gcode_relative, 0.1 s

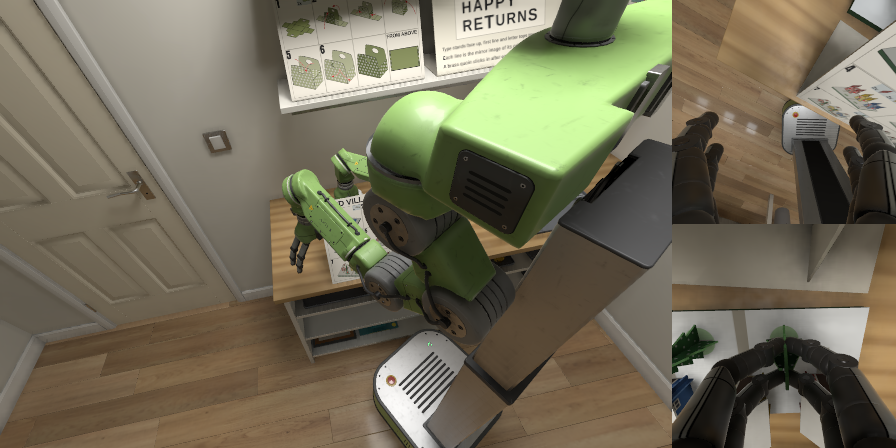R 588 -34 71, 1 3 -100, 39 92 3, 0, tips 18 -5 147, 18 8 147, -18 4 146, -18 -6 146. L 404 220 218, 0 0 -100, 0 -100 0, 126, tips 18 74 147, 18 -74 147, -18 -74 147, -18 74 147. Base. Camera -120 458 932, 59 -36 -73, -60 -79 -10

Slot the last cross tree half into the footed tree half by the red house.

T1 G91 G1 X0.0 Y-0.3 Z-5.7 A0.0 B0.0 C0.0 S0.2
